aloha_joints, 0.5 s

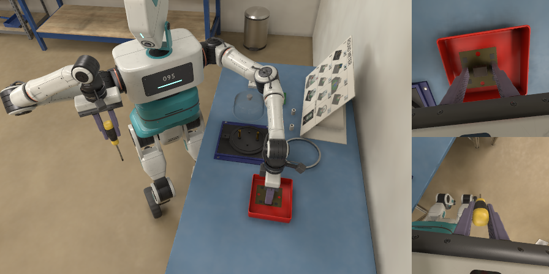R joints 137 59 -93 112 -52 113 -113, 320 -270 288, 0 1 -100, -11 -99 -1, 29. L joints 96 16 -108 48 -75 82 -97, 622 181 21, 0 0 -100, 80 -59 0, 55. Torso joints 324. Base. Camera 1115 -256 1057, -62 25 -75, 42 90 -5
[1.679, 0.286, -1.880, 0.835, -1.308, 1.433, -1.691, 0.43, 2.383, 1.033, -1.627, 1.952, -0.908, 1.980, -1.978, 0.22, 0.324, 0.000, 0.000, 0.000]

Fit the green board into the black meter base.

[1.745, 0.314, -1.861, 0.876, -1.296, 1.496, -1.696, 0.43, 2.383, 1.031, -1.627, 1.952, -0.908, 1.980, -1.977, 0.00, 0.324, 0.000, 0.000, 0.000]
